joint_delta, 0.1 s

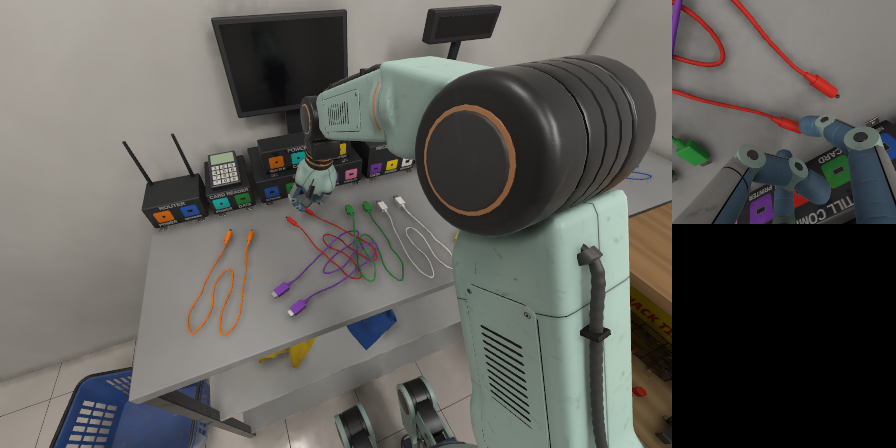R joints -5 15 86 5 53 -27, 571 66 35, 19 11 -98, 85 47 22, 36, tips 0 28 102, 21 12 147, -21 12 147. Torso joints 48. Base. Head -21 47. Camera 90 182 490, 64 -24 -73, -35 -94 0

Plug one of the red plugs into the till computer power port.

R498500507500492502500t500500499i500500500m500500500 B500500500
